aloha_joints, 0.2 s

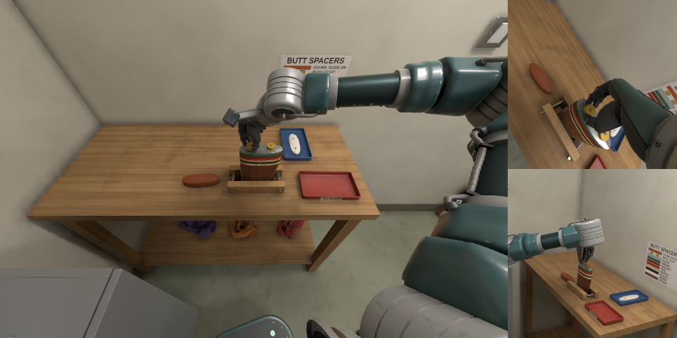R joints 123 55 -121 119 -108 55 -121, 538 -140 1000, 2 0 -100, 98 20 1, 19, tips 14 30 124, 24 63 126, 6 66 123, -10 42 56, -22 42 51. Torso joints 646. Base. Head -18 48. Camera 137 -20 1365, 63 -20 -75, -30 -95 0
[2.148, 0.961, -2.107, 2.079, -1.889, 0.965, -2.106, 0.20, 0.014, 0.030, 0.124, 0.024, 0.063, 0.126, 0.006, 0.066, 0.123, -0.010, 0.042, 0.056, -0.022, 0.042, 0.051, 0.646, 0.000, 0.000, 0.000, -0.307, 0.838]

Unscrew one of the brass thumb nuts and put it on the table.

[2.144, 1.006, -2.114, 2.033, -1.726, 0.826, -2.499, 0.06, 0.017, 0.034, 0.123, 0.022, 0.056, 0.124, 0.006, 0.069, 0.124, -0.010, 0.042, 0.056, -0.021, 0.042, 0.051, 0.646, 0.000, 0.000, 0.000, -0.306, 0.837]
